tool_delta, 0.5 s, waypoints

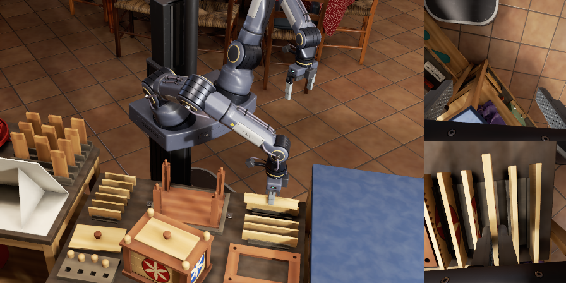R 255 1253 1287, 0 100 0, 16 0 99, 7. L 374 1069 1685, 0 100 0, 77 0 64, 110. Base. Camera 1350, 3 62 79, 100 -4 0

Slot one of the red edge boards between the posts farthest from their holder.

R665530397500500500494 L501500500500500500500 B500500500
